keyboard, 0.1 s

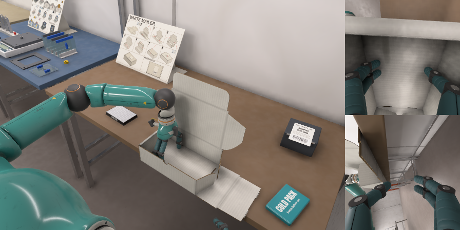R 149 776 425, -29 25 92, 7 97 -24, 48, tips 0 -33 145, 12 32 146, -12 32 146. L -1 707 690, 8 99 -9, 61 2 79, 93, tips 0 55 145, 12 -54 146, -12 -54 146. Base. Camera 1577, 1 60 80, 100 -1 0

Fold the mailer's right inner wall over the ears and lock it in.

R> d1 w2 L> x1
